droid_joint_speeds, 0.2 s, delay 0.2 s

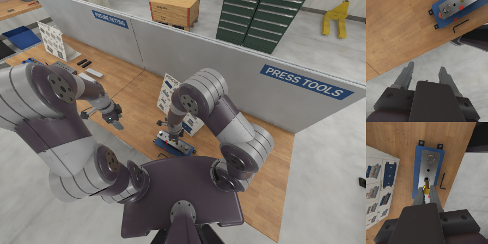R joints -41 14 37 111 0 18 147, 291 11 186, 0 0 -100, -96 29 0, 16. L joints 20 2 24 112 0 42 -94, 359 298 313, 1 0 -100, -96 -28 -1, 66. Torso joints 856. Base. Camera 8 -4 866, 50 -5 -86, -9 -100 0

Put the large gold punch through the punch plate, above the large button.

[0.00, 0.09, 0.07, -0.03, 0.00, -0.13, 0.00, 1.00, 0.00, 0.00, 0.00, 0.00, 0.00, 0.00, 0.00, 0.30, 0.000, 0.000, 0.000, 0.00]
